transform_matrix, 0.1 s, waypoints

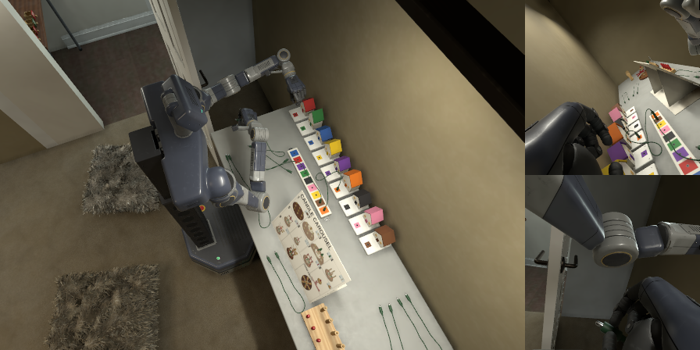R 289 225 263, -31 47 -83, 36 86 36, 2, tips 19 34 107, 19 56 108, 6 45 66, -10 42 58, -22 41 53. L 579 188 283, 0 -50 -87, -1 87 -50, 12, tips 18 -28 106, 18 -65 107, 7 -44 75, -10 -41 66, -21 -39 59. Base. Camera 79 -742 1607, 14 43 -89, 93 -37 -3
right matrix: -0.883 0.355 -0.308 0.289 0.185 0.864 0.468 0.225 0.432 0.356 -0.829 0.263; gripper: 0.002; thumb: 0.019 0.034 0.107; index: 0.019 0.056 0.108; middle: 0.006 0.045 0.066; ring: -0.010 0.042 0.058; little: -0.022 0.041 0.053
left matrix: -1.000 -0.012 0.003 0.579 -0.012 0.865 -0.501 0.188 0.003 -0.501 -0.865 0.283; gripper: 0.012; thumb: 0.018 -0.028 0.106; index: 0.018 -0.065 0.107; middle: 0.007 -0.044 0.075; ring: -0.010 -0.041 0.066; little: -0.021 -0.039 0.059
base: 0.000 0.000 0.000

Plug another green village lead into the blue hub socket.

right matrix: -0.890 0.271 -0.366 0.273 0.138 0.927 0.350 0.238 0.434 0.261 -0.862 0.206; gripper: 0.000; thumb: 0.019 0.039 0.104; index: 0.019 0.052 0.105; middle: 0.006 0.045 0.065
left matrix: -1.000 -0.013 0.006 0.579 -0.014 0.866 -0.500 0.188 0.001 -0.501 -0.866 0.283; thumb: 0.018 -0.027 0.106; middle: 0.007 -0.044 0.074; ring: -0.011 -0.040 0.066; little: -0.022 -0.039 0.060
